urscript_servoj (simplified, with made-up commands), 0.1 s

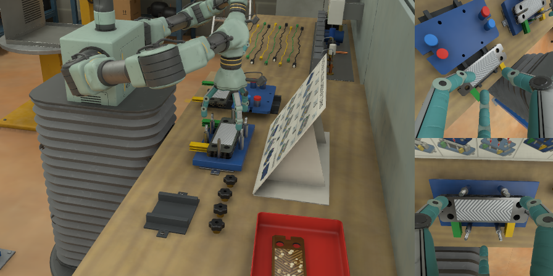R joints 111 33 -96 106 -108 111 -26, 460 -137 111, 0 0 -100, -47 -88 0, 132, tips 0 -74 147, 64 37 147, -64 37 147. L joints 92 71 -62 112 -93 114 -78, 386 284 168, 0 -53 -85, 0 -85 53, 45, tips 0 43 146, 22 -12 147, -21 -10 146. Torso joints 247. Base. Camera 687 -1395 692, -20 87 -46, 97 23 1
right: servoj([1.9411, 0.5831, -1.6732, 1.8509, -1.8791, 1.9298, -0.4479])
right: rq_move(18)
right: set_thumb([0.000, -0.074, 0.147])
right: set_index([0.064, 0.037, 0.147])
right: set_middle([-0.064, 0.037, 0.147])
left: servoj([1.5991, 1.2431, -1.0866, 1.9463, -1.6282, 1.9941, -1.3656])
left: rq_move(175)
left: set_thumb([0.000, 0.043, 0.146])
left: set_index([0.022, -0.012, 0.147])
left: set_middle([-0.021, -0.010, 0.146])
set_torso([0.247])
set_base([0.000, 0.000, 0.0000])

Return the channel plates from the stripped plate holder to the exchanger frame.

right: servoj([1.9476, 0.5817, -1.6731, 1.8467, -1.8750, 1.9356, -0.4530])
right: rq_move(17)
right: set_thumb([0.000, -0.075, 0.147])
right: set_index([0.065, 0.037, 0.146])
left: set_index([0.021, -0.012, 0.147])
left: set_middle([-0.020, -0.010, 0.146])
set_base([0.000, 0.000, -0.0004])
